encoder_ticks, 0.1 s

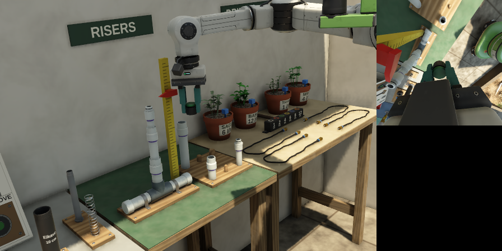R joints 34 95 -93 83 -85 87 -67, 854 88 302, 0 0 -100, -90 -43 0, 31. Torso joints 488. Base. Camera 276 982 619, 52 -79 -33, -85 -53 -8
2437,3124,989,2991,1083,3043,1288,31,488,0,0,2048

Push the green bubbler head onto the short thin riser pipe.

2358,3150,1001,2895,1107,3071,1349,0,488,0,0,2048
